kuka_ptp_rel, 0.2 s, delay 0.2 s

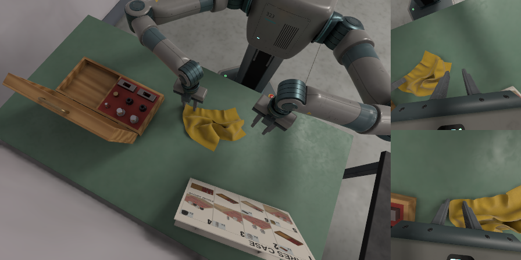R joints 91 43 -87 113 -87 94 -115, 555 -207 24, -1 0 -100, -7 100 0, 40. L joints 104 29 -85 104 105 -98 67, 561 101 144, 0 0 -100, 18 98 0, 40. Torso joints 557. Base. Camera 940 -21 900, -32 -12 -94, -46 89 4

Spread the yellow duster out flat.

R: PTP_REL {A1 1.41, A2 0.25, A3 0.82, A4 -0.17, A5 1.62, A6 1.28, A7 -0.27}
